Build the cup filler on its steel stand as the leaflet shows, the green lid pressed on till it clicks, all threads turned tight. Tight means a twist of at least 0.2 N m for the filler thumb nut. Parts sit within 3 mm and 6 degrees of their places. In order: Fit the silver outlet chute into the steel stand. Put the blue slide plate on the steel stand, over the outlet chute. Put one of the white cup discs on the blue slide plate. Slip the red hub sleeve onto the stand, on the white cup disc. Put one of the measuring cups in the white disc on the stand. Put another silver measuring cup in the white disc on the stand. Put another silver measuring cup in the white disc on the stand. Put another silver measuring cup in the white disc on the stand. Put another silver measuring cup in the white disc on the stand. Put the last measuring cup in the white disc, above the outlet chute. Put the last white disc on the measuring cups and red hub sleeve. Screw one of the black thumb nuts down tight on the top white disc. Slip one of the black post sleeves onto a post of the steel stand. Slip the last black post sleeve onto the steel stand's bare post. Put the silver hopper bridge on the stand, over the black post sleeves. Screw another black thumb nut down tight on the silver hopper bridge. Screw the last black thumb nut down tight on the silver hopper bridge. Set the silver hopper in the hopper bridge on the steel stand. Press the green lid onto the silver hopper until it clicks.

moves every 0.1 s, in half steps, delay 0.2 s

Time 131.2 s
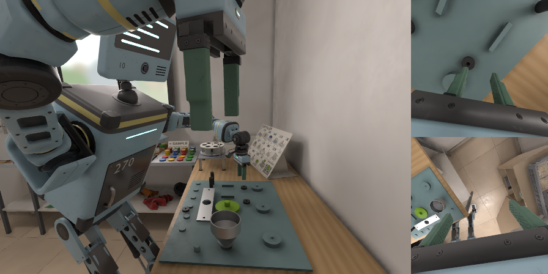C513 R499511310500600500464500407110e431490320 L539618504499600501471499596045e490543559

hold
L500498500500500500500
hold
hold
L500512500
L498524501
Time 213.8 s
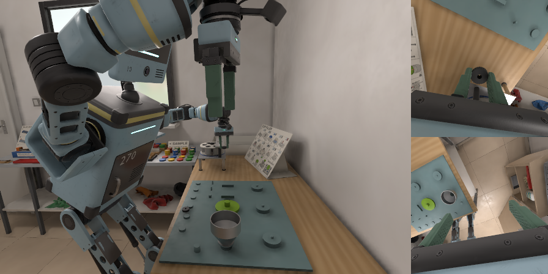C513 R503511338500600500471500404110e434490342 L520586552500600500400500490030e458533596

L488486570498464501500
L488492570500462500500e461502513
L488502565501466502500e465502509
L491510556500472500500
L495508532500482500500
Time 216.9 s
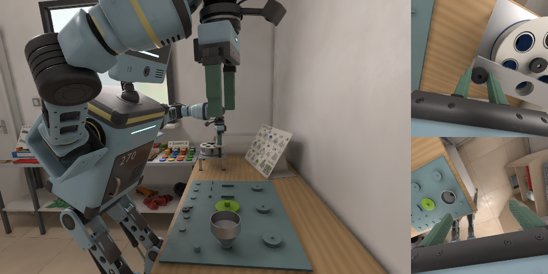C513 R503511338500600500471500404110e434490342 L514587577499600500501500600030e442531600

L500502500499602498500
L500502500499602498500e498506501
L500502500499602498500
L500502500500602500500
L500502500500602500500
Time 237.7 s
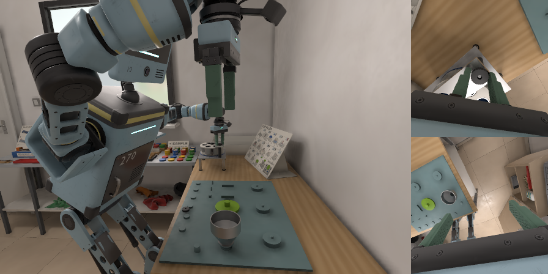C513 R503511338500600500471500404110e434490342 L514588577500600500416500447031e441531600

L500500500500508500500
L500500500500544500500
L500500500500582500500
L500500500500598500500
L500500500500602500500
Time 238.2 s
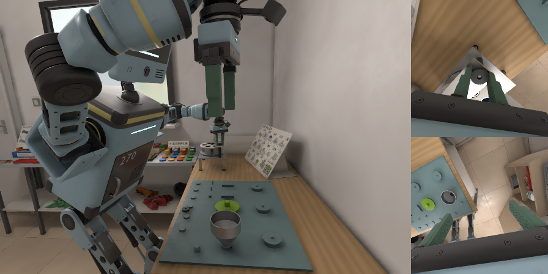C513 R503511338500600500471500404110e434490342 L514588577500600500409500459031e441531600

L500500500499602498500e498506501
L500500500499602498500
L501500502499602498500
L501500502499602498500
L501500502499602498500
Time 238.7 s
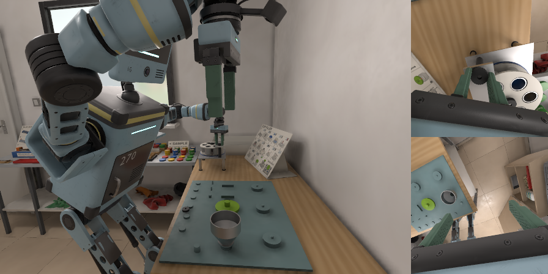C513 R503511338500600500471500404110e434490342 L514588577499600500419499558031e441531600

L500500500499602498500
L500500500499602498500e498504501
L500500500499602498500
L502500499499602498500
L502500499499602498500
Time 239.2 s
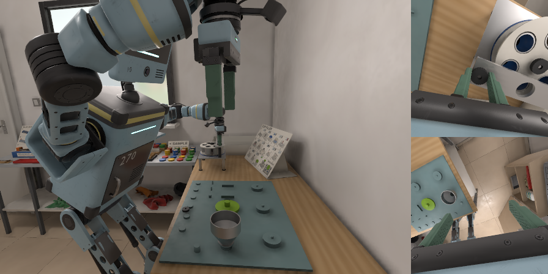C513 R503510338500600500471500404110e434490342 L514588577499600501502499600031e442531600

L500500500499602498500
L500500500499602498500e498506501
L500500500499604498500
L502500499500604500500
L500500500500602500500
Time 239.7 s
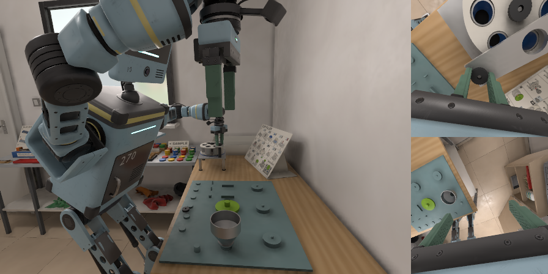C513 R503511338500600500471500404110e434490342 L514588577500600500583500556031e441531600

L500500500500602500500
L500500500500602500500
L500498500500602500500e503506501
L500498500500602500500
L500498500499602498500
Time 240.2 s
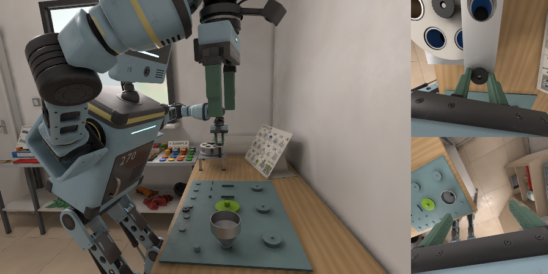C513 R503511338500600500471500404110e434490342 L514588577500600500593500463031e441531600

L500498500499602498500
L500498500499602498500
L500498500499602498500
L500498500499596498500e498506501
L500498500499560498500
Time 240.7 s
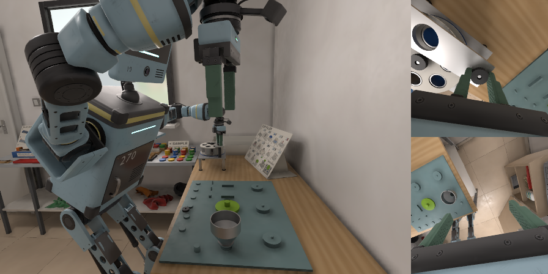C513 R503511338500600500471500404110e434490342 L515588577500600500523501403031e442531600

L500498500499522498500
hold
hold
L500498500498500501510
L500498500498500501509
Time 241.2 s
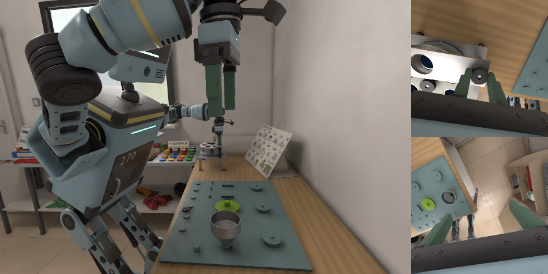C513 R503511338500600500471500404110e434490342 L515588577500600500487500401030e441532600

hold
hold
L500500500500492500500
L500500500500456500500
L500500500500418500500
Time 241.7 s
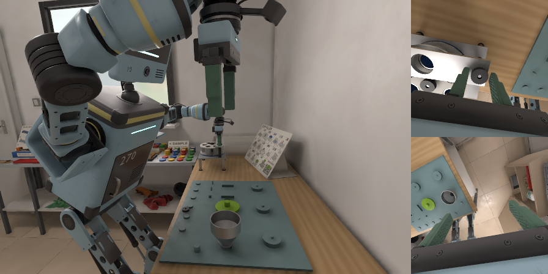C513 R503511338500600500471500404110e434490342 L515588577500600500487500401039e441532600

L500500500500402500500
L500502500500398500500
L500502500500398500500
L500500500498398501500e498504501
L499498498498398501500
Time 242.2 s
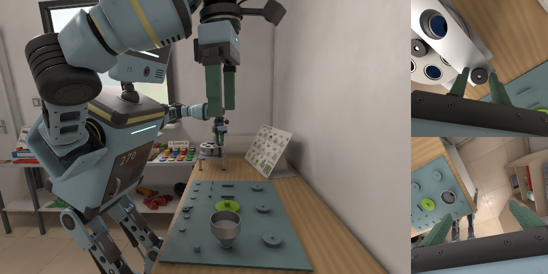C513 R503511338500600500471500404110e434490342 L515588577500600500554500416039e441531600

L500500500501398502500
L500500500501398502500
L500500500500398500500
L500500500500398500500e497506502
L500500500500398500500
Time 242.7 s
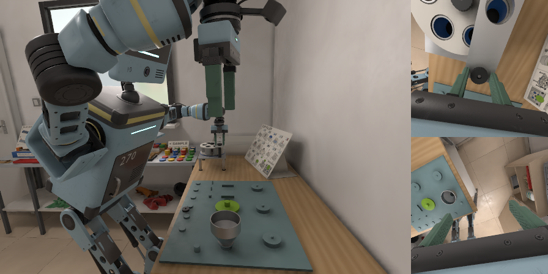C513 R503511338500600500471500404110e434490342 L515588577499600500600501496039e442531600

L502500499500396500500
L500500500500396500500
L500500500500398500500
L500500500500398500500
L500500500500398500500e503506501
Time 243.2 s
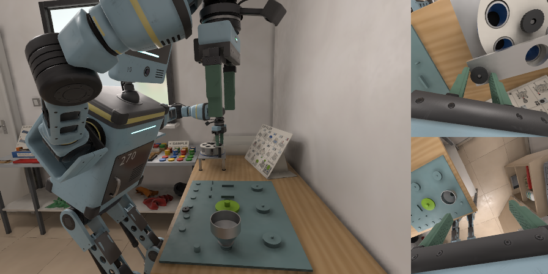C513 R503511338500600500471500404110e434490342 L515588577500600500559500580039e441531600

L500500500500398500500
L500500500500398500500
L498502501498398501500
L500500500498398501500
L500498500501398502500
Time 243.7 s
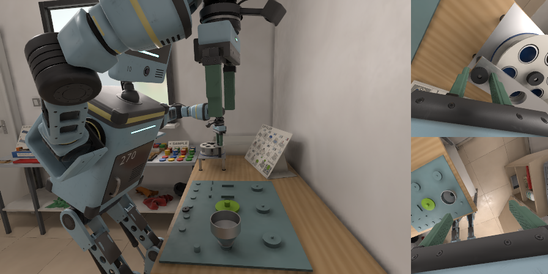C513 R503511338500600500471500404110e434490342 L515588577500600500468500595039e441531600

L500500500501398502500e503508501
L500500500500398500500
L500500500500398500500
L500500500500398500500
L502500499500398500500
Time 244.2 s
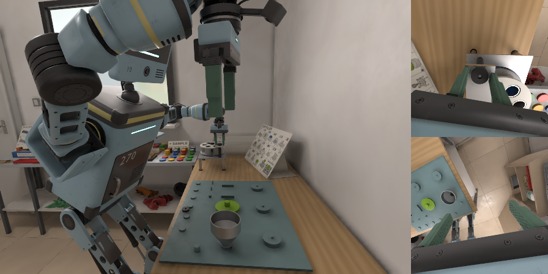C513 R503511338500600500471500404110e434490342 L515588577500600500402500518039e441531600

L500500500498406501500
L500500500498440501500
hold
hold
L500500500500500500481
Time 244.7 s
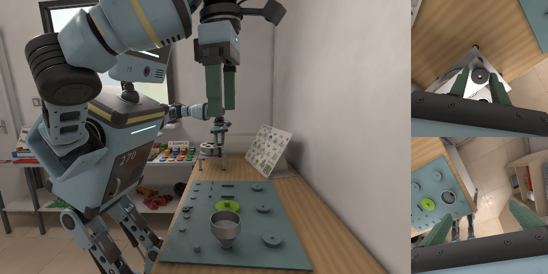C513 R503511338500600500471500404110e434490342 L515588577500600500416500446039e441530600

hold
L500500500
hold
L500500500502508499500
L500500500502544499500
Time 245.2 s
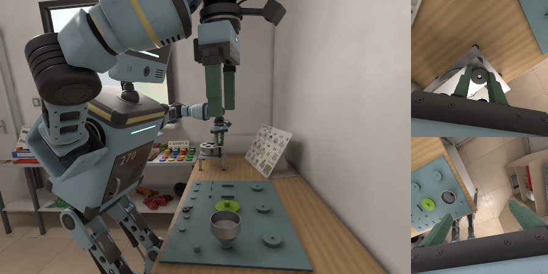C513 R503511338500600500471500404110e434490342 L514588577500600500416499446031e441530600

L500500500502582499500e498504501
L500500500502598499500
L500500500501602497500
L500500500501602497500
L500500500499602498500e498504501
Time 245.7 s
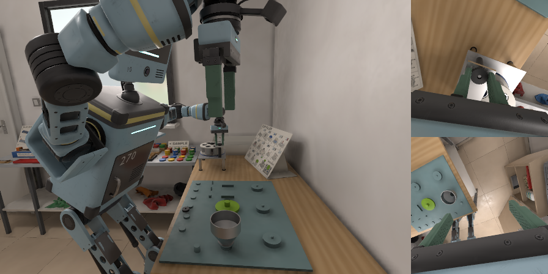C513 R503511338500600500471500404110e434490342 L514588577499600500400499503031e442531600

L500500500499602498500
L500500500499602498500
L500500500499602498500
L500500500499602498500
L500500500499602498500e498504501
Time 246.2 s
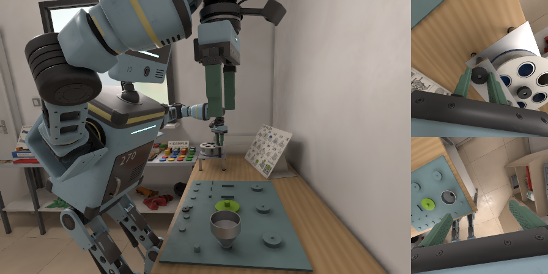C513 R503511338500600500471500404110e434490342 L514588577499600501446499584031e442531600

L500500500499602498500
L500500500499602498500
L500500500497602499500
L500498500497602499500
L500498500497602499500e498504501
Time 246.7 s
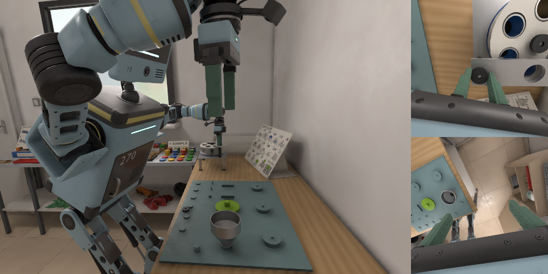C513 R503511338500600500471500404110e434490342 L514588577500600501538499592031e442531600

L500498500500602500500
L500498500500602500500
L500498500500602500500
L500498500500604500500
L500498500500604500500e498504501
